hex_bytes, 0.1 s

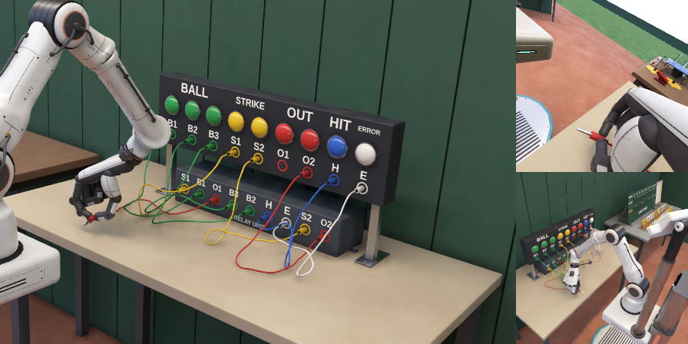R -390 721 1737, -5 99 -16, -96 -1 28, 0, tips 24 51 154, 26 77 156, 9 64 88, -14 61 79, -31 60 72. Base. Camera 755, 2 30 95, 100 -7 0

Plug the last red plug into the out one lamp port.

8666AA806800800800FFF800800800800800800800800800800800800800800800800800800
